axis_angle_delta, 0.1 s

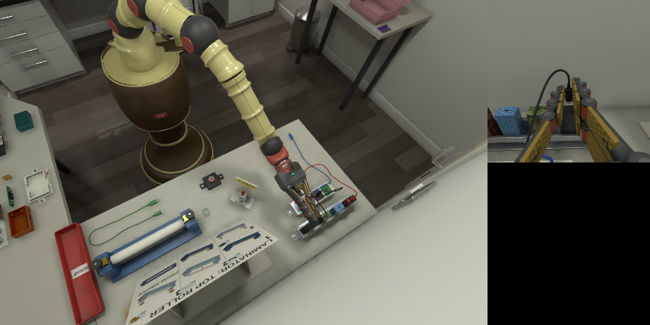R 927 389 959, 97 14 -20, 15 -99 2, 12. Base. Camera 1048 52 1757, -43 21 -88, 37 93 4

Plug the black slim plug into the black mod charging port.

position: 0.0 0.0 -0.5; rotation: 0.75 -0.47 0.45 1.1; gripper: 0.7
base: 0.0 0.0 0.0
